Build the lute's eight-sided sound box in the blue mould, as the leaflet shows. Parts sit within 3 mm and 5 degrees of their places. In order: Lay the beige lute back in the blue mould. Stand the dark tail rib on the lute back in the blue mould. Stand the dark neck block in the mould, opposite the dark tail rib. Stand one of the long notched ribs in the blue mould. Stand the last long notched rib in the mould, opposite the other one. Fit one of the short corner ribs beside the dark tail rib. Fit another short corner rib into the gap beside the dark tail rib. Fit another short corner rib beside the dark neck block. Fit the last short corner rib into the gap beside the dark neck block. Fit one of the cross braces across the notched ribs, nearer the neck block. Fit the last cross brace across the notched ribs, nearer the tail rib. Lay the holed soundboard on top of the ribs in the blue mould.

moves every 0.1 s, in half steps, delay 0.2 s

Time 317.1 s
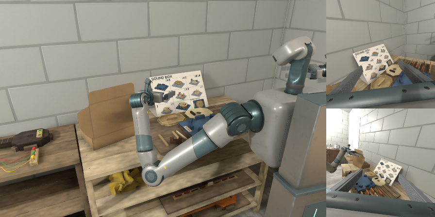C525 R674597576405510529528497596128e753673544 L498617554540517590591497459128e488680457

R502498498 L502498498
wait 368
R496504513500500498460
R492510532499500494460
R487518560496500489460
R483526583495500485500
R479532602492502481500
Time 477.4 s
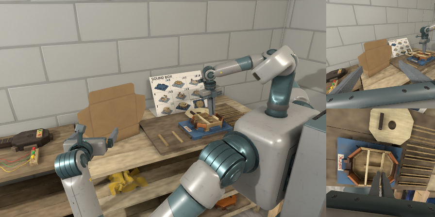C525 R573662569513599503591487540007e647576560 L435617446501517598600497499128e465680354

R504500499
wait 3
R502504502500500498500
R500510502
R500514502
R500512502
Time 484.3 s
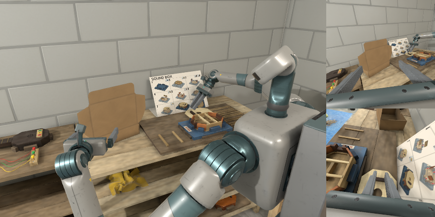C525 R547670611441577474460500591028e644613566 L435617446501517598600497499128e465680354

R502498500500500500515
hold
hold
R502498498
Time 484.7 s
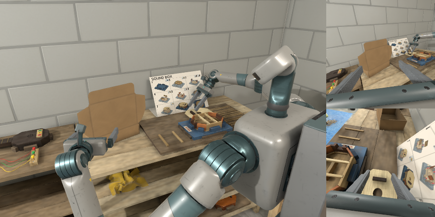C525 R547670611441577474460500591076e644613566 L435617446501517598600497499128e465680354

hold
R502506498
R502522498
R504538497
R504546499
R504538499
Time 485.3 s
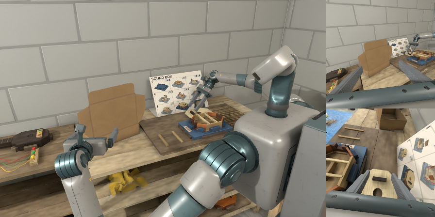C525 R547671611441577474460500591076e644613566 L435617446501517598600497499128e465680354

hold
R500506498
hold
R502498498
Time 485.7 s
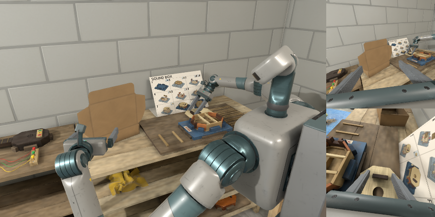C525 R547678612441577474459500591076e644617566 L435617446501517598600497499128e465680354

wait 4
R502496498
hold
hold
R502498498
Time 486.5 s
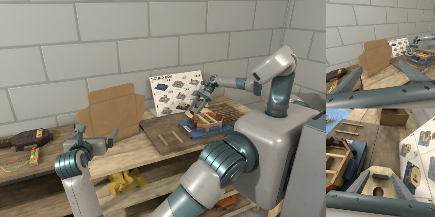C525 R547678611441577474460500591076e644617566 L435617446501517598600497499128e465680354

hold
R502498498500500500460
R502498498500500500460
R502498498500500500460
R502498498500500500490
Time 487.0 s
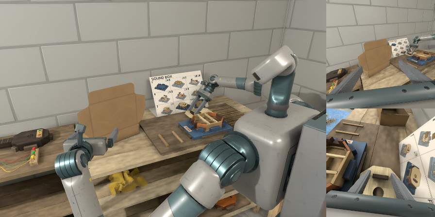C525 R547678611441577474460500591056e644617566 L435617446501517598600497499128e465680354

R502498498500500500490
R502498498500500500490
R502496500
R502480500
R502458498e498474500
R502426498502502500500
R504404497502506500500
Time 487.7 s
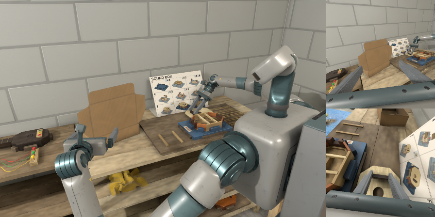C525 R547677611441577474460500591055e644617566 L435617446501517598600497499128e465680354

R507406493500518500500
R510424486500530500500
R515456481500540500500
R514476479500546502500
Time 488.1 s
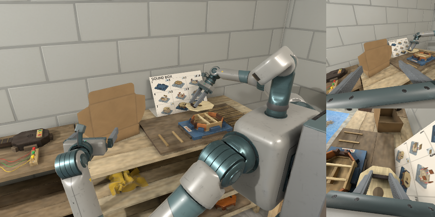C525 R548662611440577478466500594055e647608566 L435617446501517598600497499128e465680354

R514492477498548502500
R514496477498548502500
R514496477498546500500
R516496479500546500500e544470484
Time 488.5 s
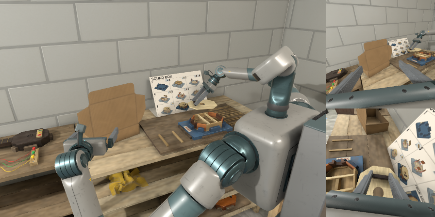C525 R550658607436577496493500600055e662604563 L436617446501517598600497499128e465680354

R514496479500548500500e532466486
R514496479500548500500
R514498477498548500500
R516498477498548500500
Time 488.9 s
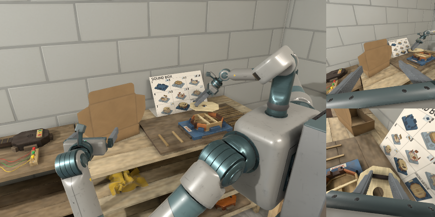C525 R552658604438577514522499598055e671599559 L436617446501517598600497499128e465680354

R516498479500548500500
R516496479500548500500
R514496479500548500500
R514496479500550500500
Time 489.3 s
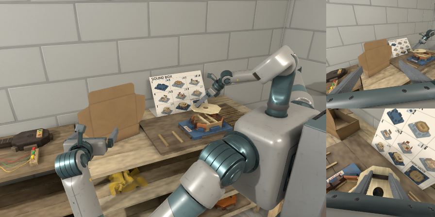C525 R555658600444577532549500587055e674595558 L435617446501517598600497499128e465680354

R515496481500550500500e467484508
R517498481500548500500
R516496479500548500500
R516498479500548500500
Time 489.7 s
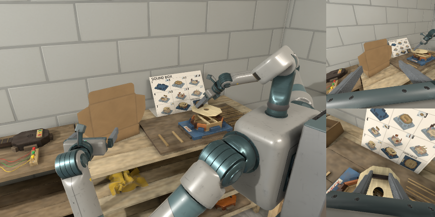C525 R557658597456577547573500569055e672593559 L435617446501517598600497499128e465680354

R516498479500550500500
R516498479500548500500e439486514
R516496477500548500500e435480512
R516496477500548500500e433480511
